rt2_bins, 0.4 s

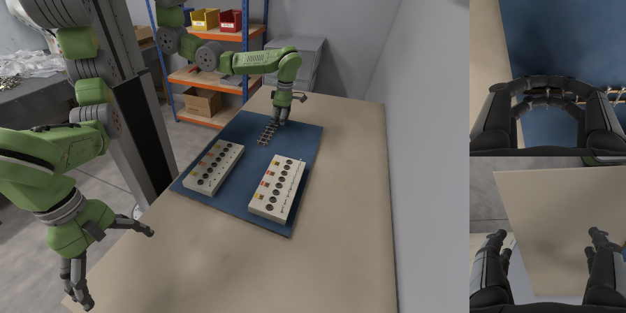R 403 -501 91, 18 0 -98, 0 100 0, 126, tips 18 -74 147, 18 74 147, -18 74 147, -18 -74 147. L 518 222 17, 0 -7 -100, 0 -100 7, 0, tips 18 7 131, 18 -7 131, -18 -7 131, -18 7 131. Base. Camera 708 -557 516, -35 67 -66, 90 44 -3

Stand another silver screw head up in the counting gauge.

0 128 128 128 128 128 128 0 128 128 128 128 128 128 128 128 128 128 128 128 124 98 161 129 92 123 255 128 126 127 128 131 126 128 130 126 128 126 126 128 128 128
